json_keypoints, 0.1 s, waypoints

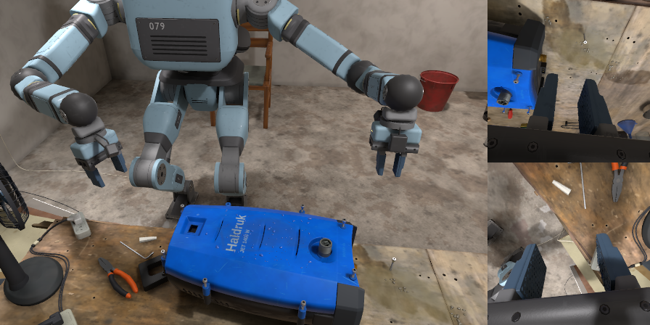R 691 -44 224, 5 19 -98, 88 -47 -4, 58. L 659 622 267, 20 1 -98, 9 100 2, 26. Camera 1342 374 742, -81 -10 -57, -12 99 -1
{"right": {"points": [684.7, -67.3, 341.6, 656.4, -26.2, 225.7, 725.4, -62.6, 222.3]}, "left": {"points": [635.3, 621.7, 384.4, 661.1, 645.4, 267.3, 657.1, 599.6, 266.2]}}

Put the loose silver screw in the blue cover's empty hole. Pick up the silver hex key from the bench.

{"right": {"points": [699.6, -56.9, 317.8, 670.5, -21.8, 200.1, 739.0, -59.0, 197.9]}, "left": {"points": [660.3, 632.4, 361.1, 678.6, 656.6, 242.7, 675.9, 610.7, 241.8]}}
